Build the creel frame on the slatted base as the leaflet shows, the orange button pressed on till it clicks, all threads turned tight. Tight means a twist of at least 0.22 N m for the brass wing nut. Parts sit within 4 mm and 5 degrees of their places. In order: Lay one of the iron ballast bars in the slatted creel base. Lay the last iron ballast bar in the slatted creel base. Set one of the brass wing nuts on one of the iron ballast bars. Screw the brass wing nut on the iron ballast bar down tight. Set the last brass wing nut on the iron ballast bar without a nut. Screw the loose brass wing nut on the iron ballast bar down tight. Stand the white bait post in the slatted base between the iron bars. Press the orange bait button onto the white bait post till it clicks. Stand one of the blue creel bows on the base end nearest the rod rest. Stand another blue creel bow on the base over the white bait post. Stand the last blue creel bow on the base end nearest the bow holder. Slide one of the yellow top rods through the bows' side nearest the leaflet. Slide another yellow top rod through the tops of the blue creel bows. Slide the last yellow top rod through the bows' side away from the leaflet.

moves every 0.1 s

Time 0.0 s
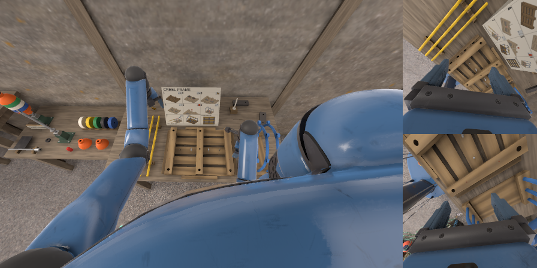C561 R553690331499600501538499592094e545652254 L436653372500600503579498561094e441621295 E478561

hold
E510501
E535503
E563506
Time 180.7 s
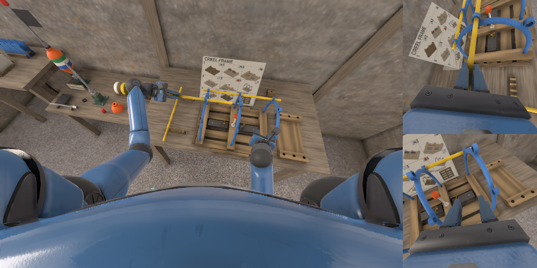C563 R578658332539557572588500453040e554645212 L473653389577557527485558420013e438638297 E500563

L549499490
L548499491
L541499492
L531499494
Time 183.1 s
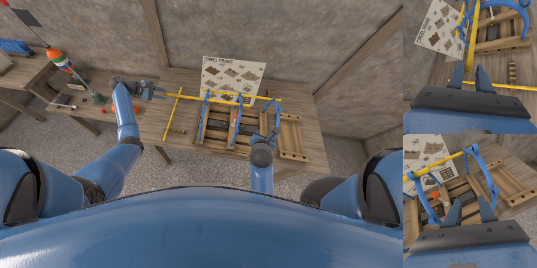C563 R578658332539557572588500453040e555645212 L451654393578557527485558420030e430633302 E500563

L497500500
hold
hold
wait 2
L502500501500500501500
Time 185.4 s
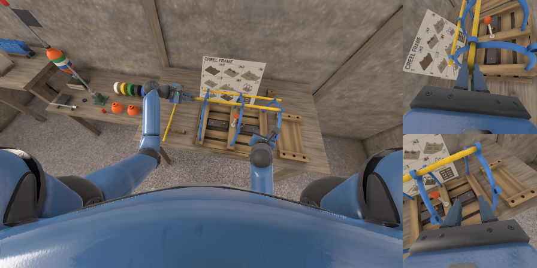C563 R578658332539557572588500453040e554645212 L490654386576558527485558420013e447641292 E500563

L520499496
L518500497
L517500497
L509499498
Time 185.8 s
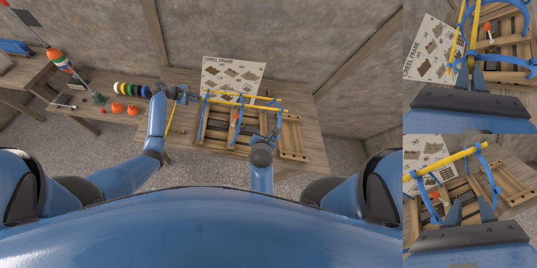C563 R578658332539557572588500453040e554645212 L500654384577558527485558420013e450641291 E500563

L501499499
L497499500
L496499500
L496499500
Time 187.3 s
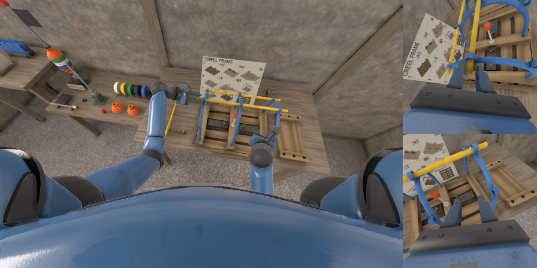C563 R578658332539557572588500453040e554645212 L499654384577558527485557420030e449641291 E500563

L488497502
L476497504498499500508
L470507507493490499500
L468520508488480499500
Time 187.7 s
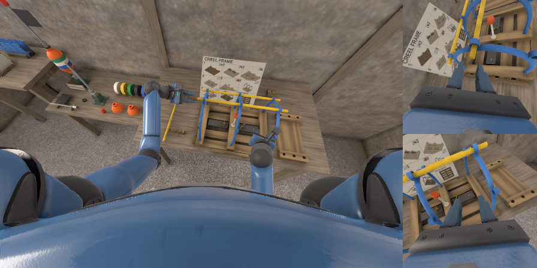C563 R578658332539557572588500453040e554645212 L488656387574560531494551414035e447641292 E500563

L466531507484470498500
L465539506481463497500
L465542504482460496500
L463542504484459495500
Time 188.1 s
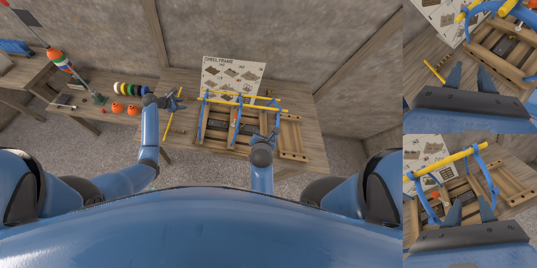C563 R578658332539557572588500453040e554645212 L473673389554568550546526415038e445645283 E500563

L462541504487461494500
L462541503490462493500
L462541502493463493500
L464539501495465493500
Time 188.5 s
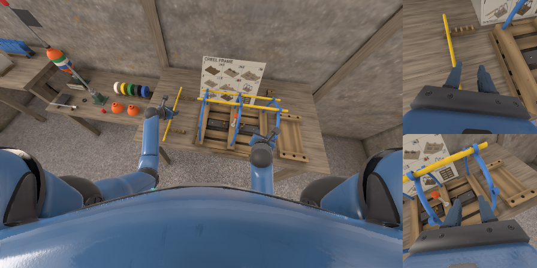C563 R578658332539557572588500453040e554645212 L456691391529571564587507452038e445648274 E500563

L469533499497470494500
L476525497499477495500
L485516497500486497500
L493508498500493499500
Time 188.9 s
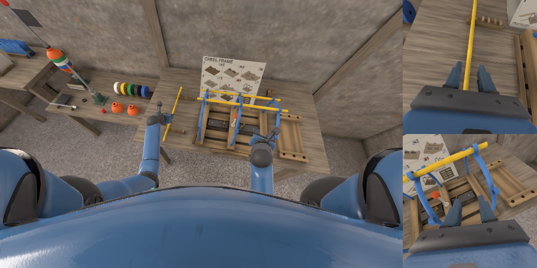C563 R578658332539557572588500453040e554645212 L447701390514571569598500480038e445649270 E500563

L497503500500497500500
hold
hold
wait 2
L501510503501499499500
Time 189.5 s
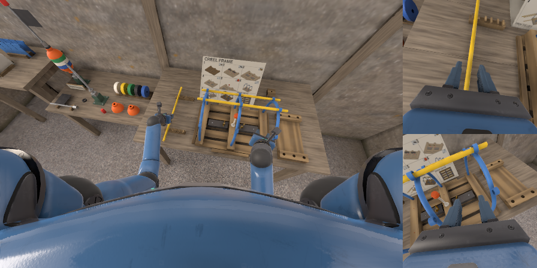C563 R578658332539557572588500453040e554645212 L446701390513571569598500481038e445649270 E500563

L502521507
L503524508
L502522507500500500462
L501514504
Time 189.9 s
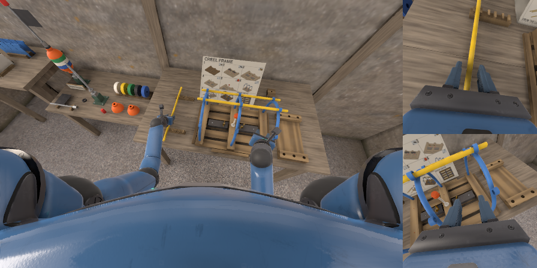C563 R578658331539557572588500453040e554645212 L447711393513570570598500482038e445648275 E500563

L501505501
hold
L500500500
hold
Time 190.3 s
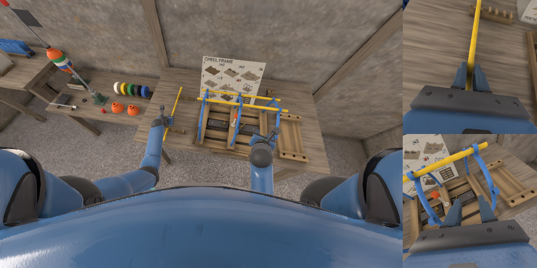C563 R578658332539557572588500453040e554645212 L447713394513570570598500482014e445648276 E500563

hold
hold
hold
hold
L500486499
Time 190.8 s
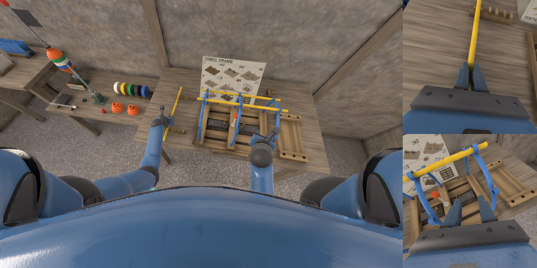C563 R578658332539557572588500453040e554645212 L447713394513570570598500482013e445648276 E500563

L498473499499501501500
L492471498498504502500
L486476495496509504500
L480482492494514505500
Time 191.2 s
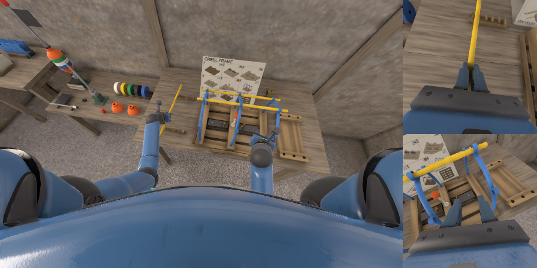C563 R578658332539557572588500453040e554645212 L445703392514573567597502477013e444648274 E500563

L477486490494518505500
L478486489495521504500
L480484487497521504500
L481483486499521503500
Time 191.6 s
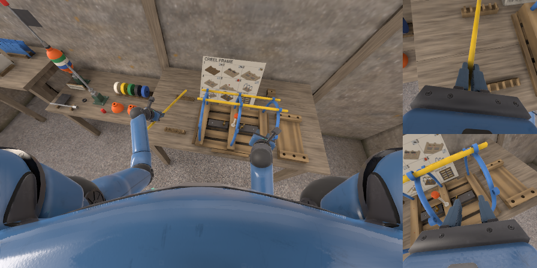C563 R578658331539557572588500453040e554645212 L434695387528580554584506447013e439647278 E500563

L483482485500522502500
L484480484501522501500
L485480484503521501500
L486481484505521501500
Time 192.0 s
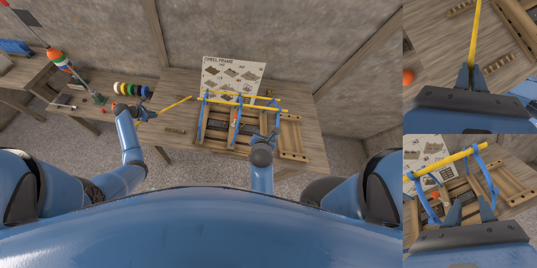C563 R578658332539557572588500453040e554645212 L427686380543579543561509422013e433645281 E500563

L488482485506521500500
L491483485507520499500
L493485486509518499500
L494486488511518499500
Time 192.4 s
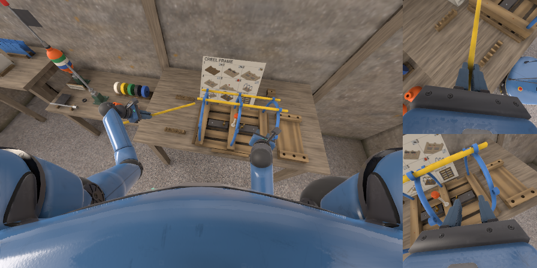C563 R578658332539557572588500453040e554645212 L423679373555575537535519408013e428644282 E500563

L495488489512518499500
L497490490513517499500
L498491491514517499500
L499492492516516498500
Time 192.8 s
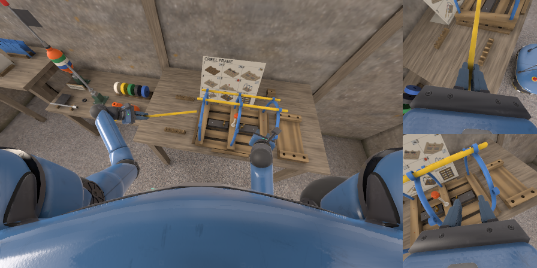C563 R578658332539557572588500453040e554645212 L421674369566567534510538408013e425643282 E500563

L500493494517514498500
L500493495517513498500
L500493495517512498500
L499494495515510499500
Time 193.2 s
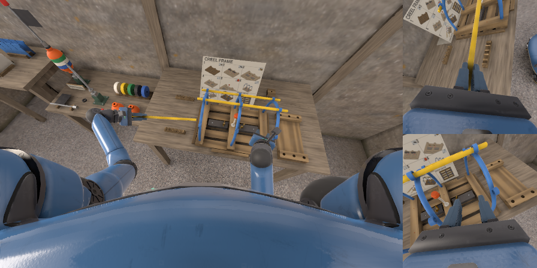C563 R578658332539557572588500453040e554645212 L421671366576555536493561421013e423643280 E500563

L500495496512507499500
L500497498507504499500
L500498499504502499500
L500499500502501500500
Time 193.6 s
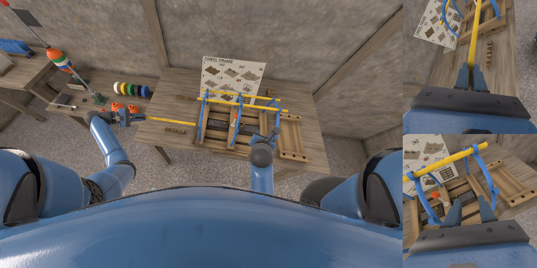C563 R578658332539557572588500453040e554645212 L421670365579549537488571430013e423643280 E500563

hold
L500499500
hold
hold
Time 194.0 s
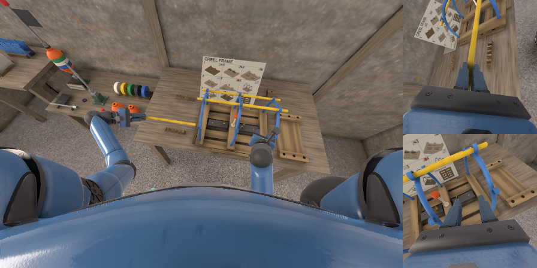C563 R578658332539557572588500453040e554645212 L421670365579550537488571431013e423643280 E500563

hold
L505499500
L510498499
L514499498
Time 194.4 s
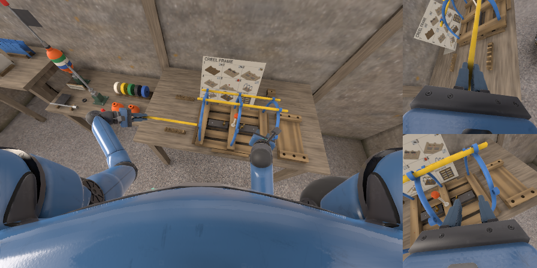C563 R578658332539557572588500453040e554645212 L423669365579550537488571431013e424644279 E500563

L515499498500500499500
L516499497
L514500497
L508500498
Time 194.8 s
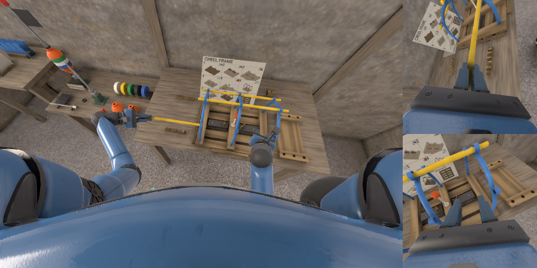C563 R578658332539557572588500453040e554645212 L430669364579549537488571431013e428645276 E500563

hold
hold
hold
L500499500
L503499499
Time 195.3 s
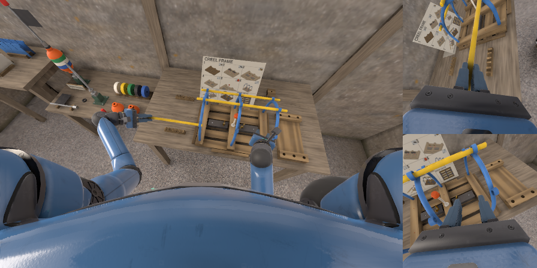C563 R578658332539557572588500453040e554645212 L430669364579549537488571431013e428646276 E500563

L516499497
L530500495
L541500492
L547499491
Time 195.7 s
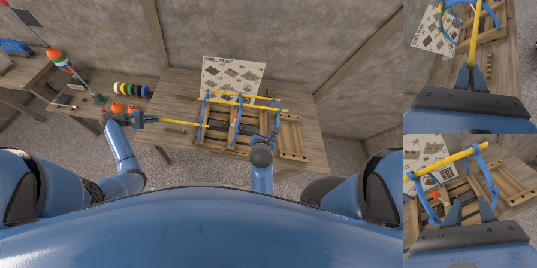C563 R578658331539557572588500453040e555645212 L442669361579549537488571430013e434648271 E500563

L550499490
L550499490
L549499490
L549499491
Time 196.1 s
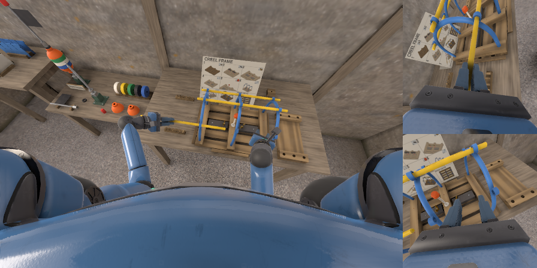C563 R578658332539557572588500453040e554645212 L464669357579549537488571430013e443651261 E500563

L549500491
L548500491
L541499492
L531499494
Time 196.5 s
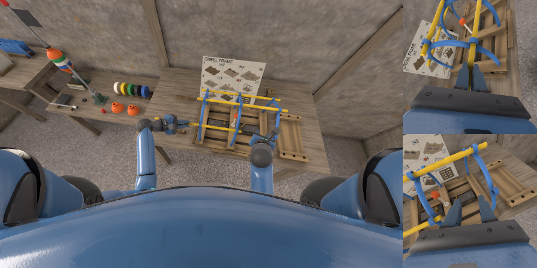C563 R578658332539557572588500453040e554645212 L485669353579549537488571431013e446652253 E500563

L516500497
L504500499
hold
hold
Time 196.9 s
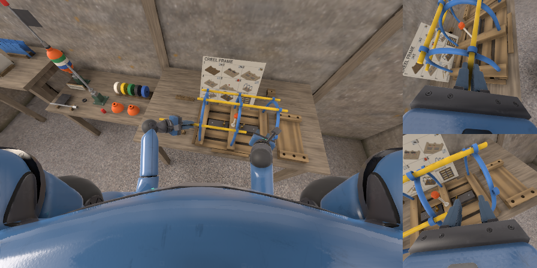C563 R578658332539557572588500453040e554645212 L489669353579549537488571431013e447652252 E500563

L500499500
hold
hold
L500499501
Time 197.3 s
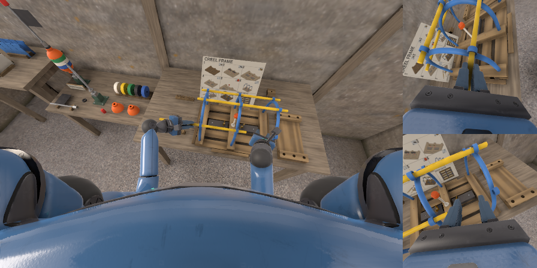C563 R578658332539557572588500453040e554645212 L489669353579549537488571431013e446652252 E500563

hold
hold
hold
L499499500500500500517
hold
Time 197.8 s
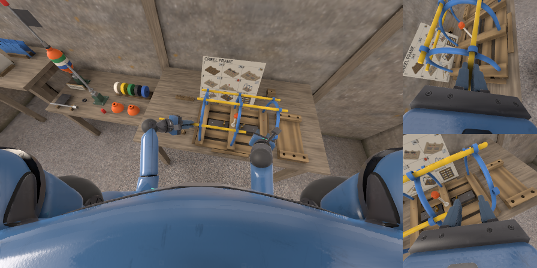C563 R578658332539557572588500453040e554645212 L489669353579549536488571431013e447652253 E500563

hold
L497500500
L486500502
L473500505
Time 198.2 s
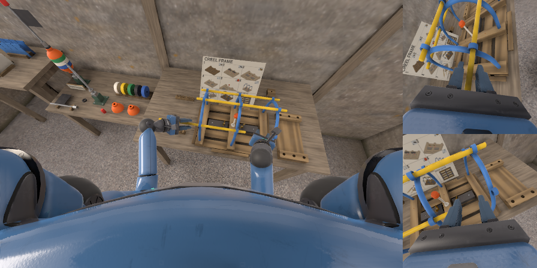C563 R578658332539557572588500453040e554645212 L484669354579549536488571431030e446652253 E500563

L463500507
L457500508
L455500509
L455500508
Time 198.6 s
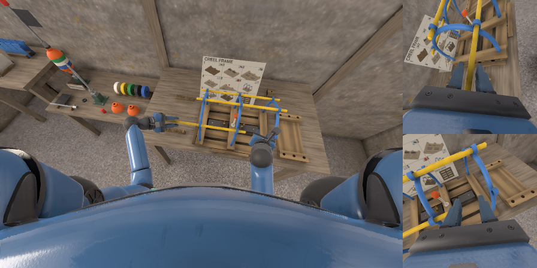C563 R578658332539557572588500453040e554645212 L465669357579549536488571431030e443651259 E500563

L456500508
L457500508
L463500507
L471500506
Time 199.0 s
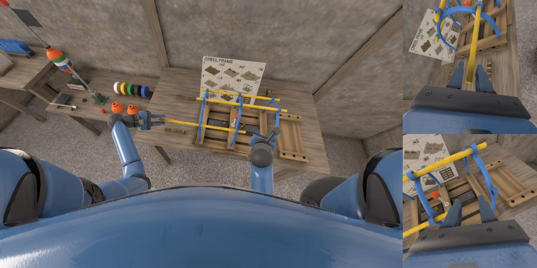C563 R578658332539557572588500453040e554645212 L447669361579549536488571431030e437650267 E500563

L482500504
L492500501
L497500500
hold
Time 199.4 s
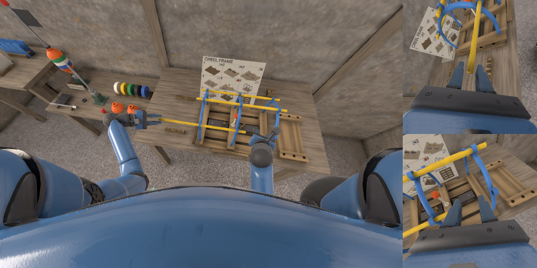C563 R578658332539557572588500453040e554645212 L444669361579549536488571431030e435649270 E500563

hold
hold
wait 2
L500501500
L500502500500500501470
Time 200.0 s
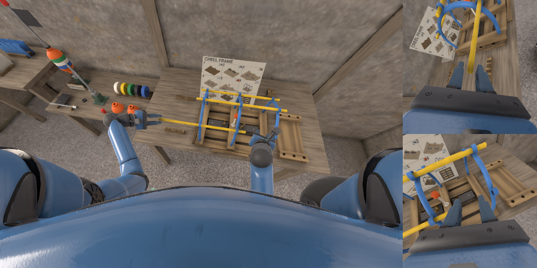C563 R578658332539557572588500453040e554645212 L444670361579549536488571431030e435649270 E500563

L501501500
L502500500
hold
hold
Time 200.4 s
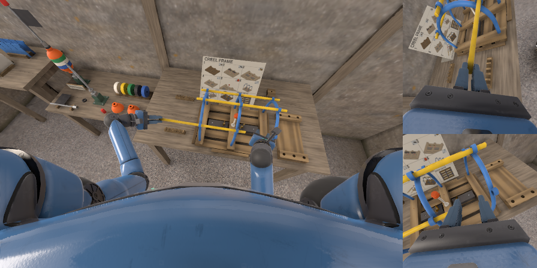C563 R578658332539557572588500453040e554645212 L444670361579550536487571431013e435649270 E500563

hold
hold
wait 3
L513500497
L527499495
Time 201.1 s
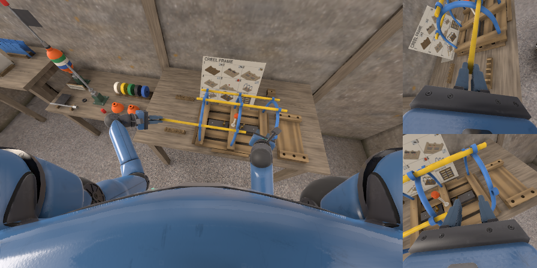C563 R578658332539557572588500453040e555645212 L446670361579550536487571430013e436649269 E500563

L537499493
L542499492
L543499491
L543499491
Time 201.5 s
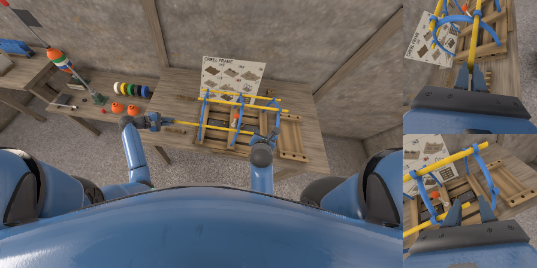C563 R578658332539557572588500453040e554645212 L464670358578550537487571430013e442651261 E500563

L542499492
L541499492
L535499493
L528499494
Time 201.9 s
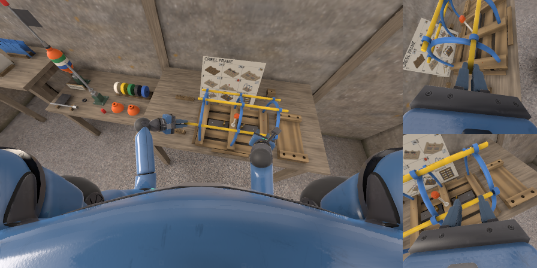C563 R578658332539557572588500453040e554645212 L482669354578550537487571431013e446652254 E500563

L523499495
L521499496
L519499496
L517499496
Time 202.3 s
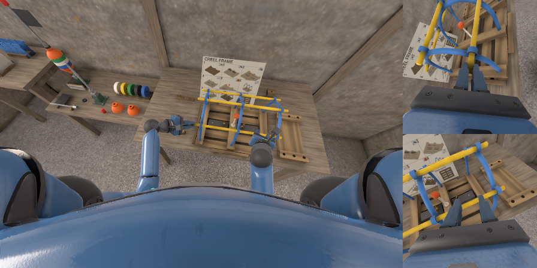C563 R578658332539557572588500453040e554645212 L491669353578550537487571431013e447652252 E500563

hold
L500499500
L496499500
L496499500500500499517
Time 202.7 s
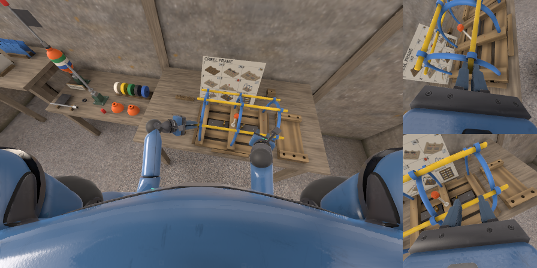C563 R578658332539557572588500453040e554645212 L493669352578550536487571431013e447652252 E500563

hold
hold
hold
hold
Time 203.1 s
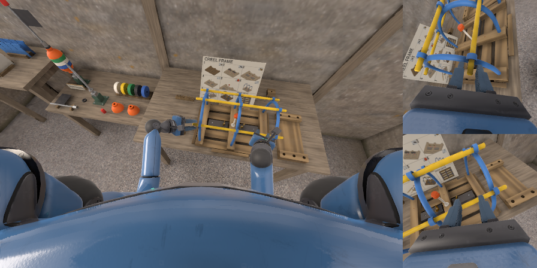C563 R578658332539557572588500453040e554645212 L493669352579550537487571431030e447652252 E500563

hold
hold
hold
hold
hold
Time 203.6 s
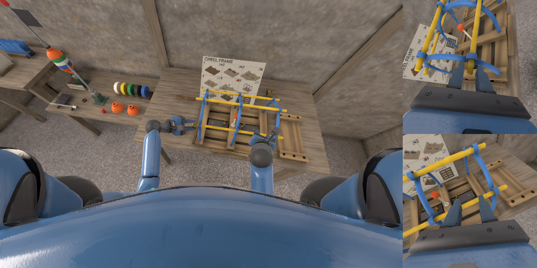C563 R578658332539557572588500453040e554645212 L493669352579550536488571431030e447652252 E500563

L488497502
L477494506
L475489516498500500500
L479483527497500500500
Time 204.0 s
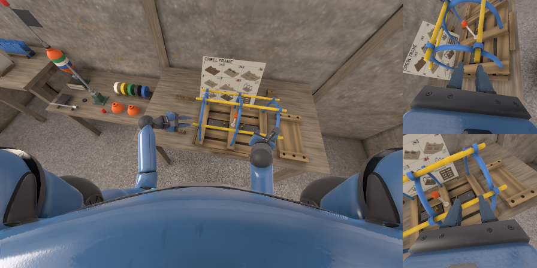C563 R578658332539557572588500453040e554645212 L484665358579550536488570429030e446652257 E500563

L486479536496499500500
L494477542495499500500
L504480543494500501500
L512484541493500502500
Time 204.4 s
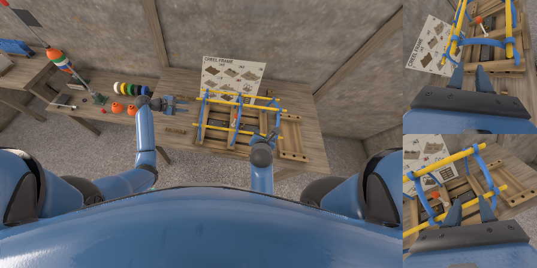C563 R578658331539557572588500453040e554645212 L483656376578553532488563424030e444647277 E500563

L516489534493500502500
L516493526495501502500
L512496515497501502500
L506497507
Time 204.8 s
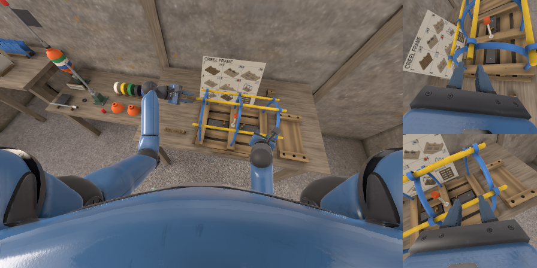C563 R578658331539557572588500453040e554645212 L489654385577558527485557419030e445641292 E500563

L502498502
L501499500
L500500500
hold
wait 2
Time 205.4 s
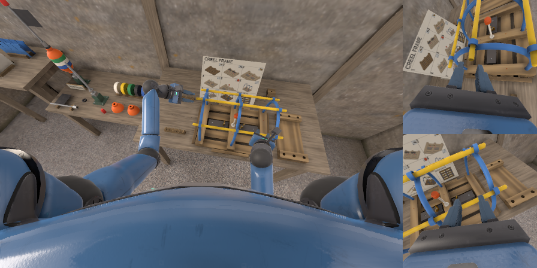C563 R578658332539557572588500453040e554645212 L489654386577558527485557420030e446640293 E500563

hold
hold
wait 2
L507500498
L514500497
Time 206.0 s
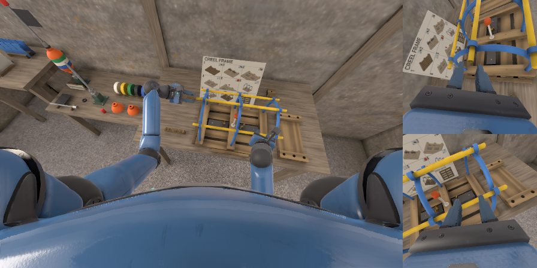C563 R578658332539557572588500453040e554645212 L491654385577558527485557420030e446640293 E500563

L517500497
L517500497499500500470
L511500497
hold
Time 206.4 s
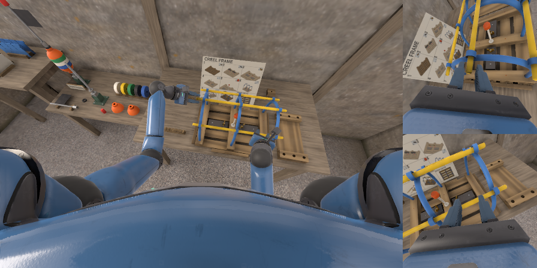C563 R578658332539557572588500453040e554645212 L497654384577558526485557419020e448641292 E500563

hold
hold
hold
hold
L503500499
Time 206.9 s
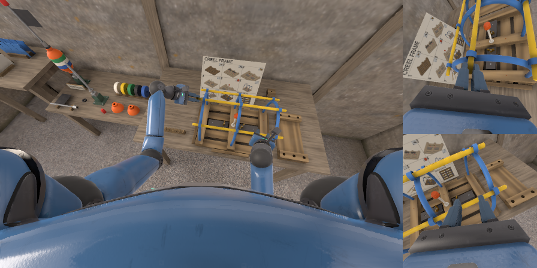C563 R578658332539557572588500453040e554645212 L497654384577558527485557419013e449641292 E500563

L505500499
L505500499
L505500499
L505500499
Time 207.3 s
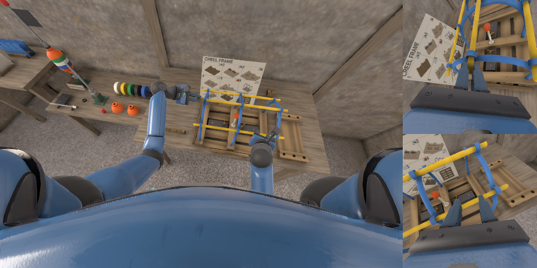C563 R578658332539557572588500453040e554645212 L499654384577558526485557419013e449641292 E500563

L505500499
hold
L499500500
L497500501
